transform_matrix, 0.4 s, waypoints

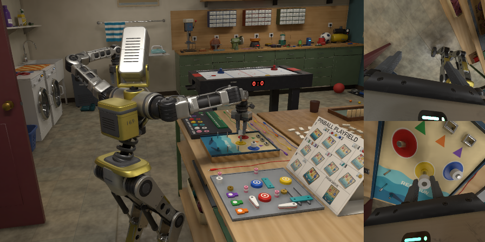R 560 -291 114, 0 0 -100, 0 -100 0, 29. L 294 448 359, 0 0 -100, 0 -100 0, 110. Base. Camera -912 -1145 748, 71 63 -32, 65 -75 -3
right matrix: 1.000 0.005 -0.003 0.560 0.005 -1.000 0.002 -0.291 -0.003 -0.002 -1.000 0.114; gripper: 0.029
left matrix: 1.000 0.000 0.000 0.294 0.000 -1.000 0.001 0.448 0.000 -0.001 -1.000 0.359; gripper: 0.110
base: 0.000 0.000 0.000

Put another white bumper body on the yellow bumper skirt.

right matrix: 1.000 0.005 0.000 0.561 0.005 -1.000 0.001 -0.292 0.000 -0.001 -1.000 0.108; gripper: 0.023
